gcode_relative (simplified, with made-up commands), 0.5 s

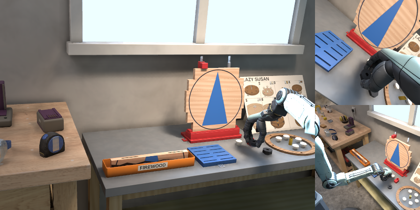R 463 -216 67, 0 0 -100, 97 -26 0, 35, tips 20 29 148, 30 84 150, 7 83 150, -13 49 72. Base. Camera -282 992 638, 72 -62 -31, -64 -77 6

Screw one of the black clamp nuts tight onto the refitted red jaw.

G91 G1 X53.0 Y14.8 Z98.0 A0.4 B1.0 C1.7 S20.1
M100 (ring) 0.0 1.2 -3.2
